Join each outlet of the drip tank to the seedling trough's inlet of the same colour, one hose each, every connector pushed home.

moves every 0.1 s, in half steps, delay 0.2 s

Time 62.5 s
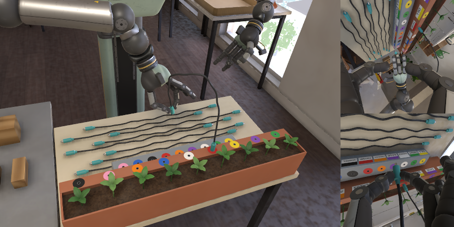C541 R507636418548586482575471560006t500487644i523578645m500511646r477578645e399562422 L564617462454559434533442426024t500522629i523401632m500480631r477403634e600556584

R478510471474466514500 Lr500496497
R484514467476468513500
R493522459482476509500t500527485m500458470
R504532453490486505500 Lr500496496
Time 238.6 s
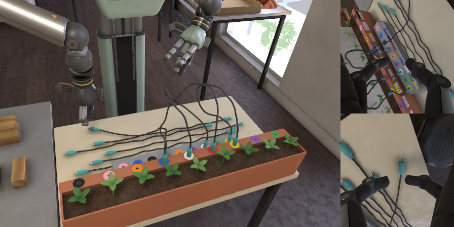C541 R438664432499600500504500600024t500478629i523595635m500520631r477599632e374560429 L514615445463577448529563572027t500524645i523402633m500479646r477401632e601550525

R499524502r500504496e505510498 Li500496496
Rr500502498e505500498
hold
R499498502 L501500503
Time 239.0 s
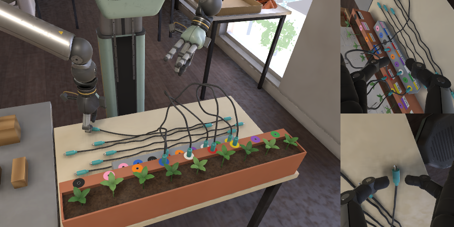C541 R438672433499600500505500600024t500478629i523595635m500520631r477602630e376563428 L514615445463577448529563572027t500524645i523402633m500479646r477401632e601550525

Li500496496
R499502502500502500500
R499506502500504500500
R500508500500504500500
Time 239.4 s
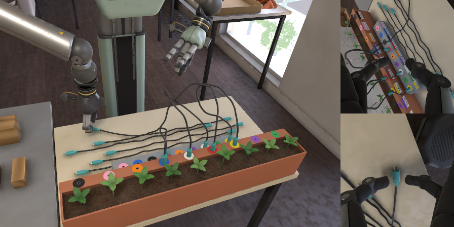C541 R438672433499600500505500600024t500478629i523595635m500520631r477603629e376563428 L515615445463577448529563572027t500524645i523402633m500479646r477401632e602550525

R500510500500504500500 Li500496496
R499510502
R499510504
R499510502
